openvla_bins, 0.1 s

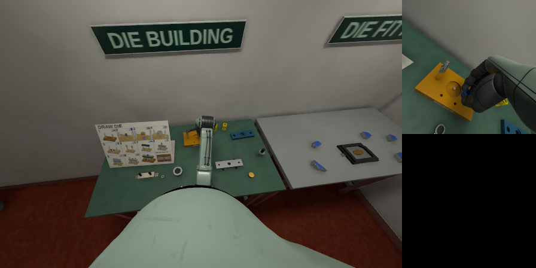R -7 -5 928, 0 63 78, -14 -77 62, 10, tips 19 39 148, 31 68 150, 8 67 149, -14 52 67. Base. Head -6 52. Camera 846, 0 -61 -79

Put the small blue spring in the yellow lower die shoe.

123 129 141 128 128 128 0 128 128 128 128 128 128 128 128 128 128 128 128 128 128 128 128 128
